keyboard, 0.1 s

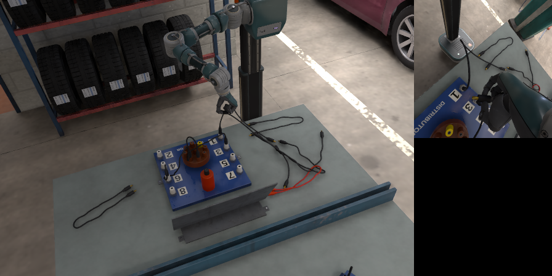R -30 1098 1339, -41 89 -22, 78 46 42, 1, tips 12 36 105, 20 60 107, 7 45 62, -10 43 56, -22 42 51. Base. Camera 1283, -6 68 73, 100 9 0

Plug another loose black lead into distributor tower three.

> a1 r2 s3 k3 e3 x1
